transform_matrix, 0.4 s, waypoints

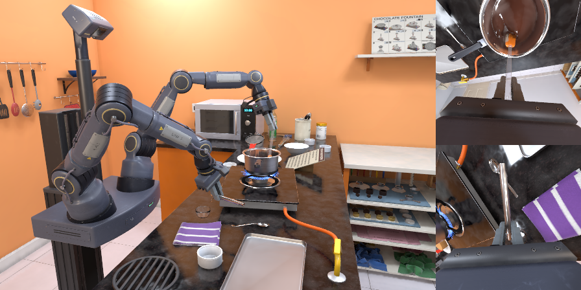R 477 34 974, 16 39 -91, -35 -84 -42, 12. L 627 348 1175, 42 -17 -89, 37 93 0, 11. Base. Camera 814 -1003 1430, -30 92 -24, 95 30 -1
right matrix: 0.922 -0.351 0.164 0.477 -0.387 -0.836 0.388 0.034 0.001 -0.422 -0.907 0.974; gripper: 0.012
left matrix: -0.829 0.365 0.423 0.627 0.325 0.931 -0.167 0.348 -0.454 -0.001 -0.891 1.175; gripper: 0.011
base: 0.000 0.000 0.000

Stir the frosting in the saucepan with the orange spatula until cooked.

right matrix: 0.922 -0.350 0.165 0.477 -0.387 -0.836 0.388 0.034 0.002 -0.422 -0.907 0.974; gripper: 0.000
left matrix: -0.826 0.365 0.431 0.614 0.325 0.931 -0.167 0.394 -0.462 0.002 -0.887 1.175; gripper: 0.000
